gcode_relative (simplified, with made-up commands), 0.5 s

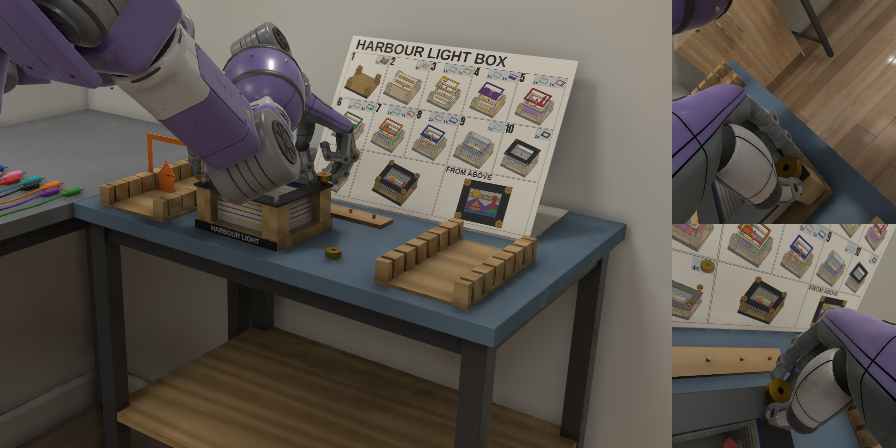R 596 -74 91, 0 1 -100, 81 -59 -1, 20, tips 14 29 124, 24 65 126, 6 64 126, -10 40 66. L 482 74 91, 0 0 -100, 25 97 0, 19, tips 16 -30 124, 24 -64 125, 6 -63 125, -10 -40 65. Base. Camera -519 -898 503, 77 55 -34, 59 -81 2

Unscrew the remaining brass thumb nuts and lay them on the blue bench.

T1 G91 G1 X-0.5 Y-0.1 Z0.4 A0.1 B0.0 C-9.8 S2.5
T1 M100 (thumb) 0.9 4.5 -1.7
T1 M100 (index) -0.5 -0.8 -1.1
T1 M100 (middle) 0.0 -0.2 -2.1
T1 M100 (ring) -0.1 0.0 -2.6
T2 G91 G1 X-0.2 Y-0.2 Z0.5 A0.2 B0.0 C-9.8 S2.7
T2 M100 (thumb) -1.7 0.5 -0.2
T2 M100 (index) 0.6 -0.3 0.1
T2 M100 (middle) 0.7 0.5 0.3
T2 M100 (ring) 0.0 0.0 -4.2
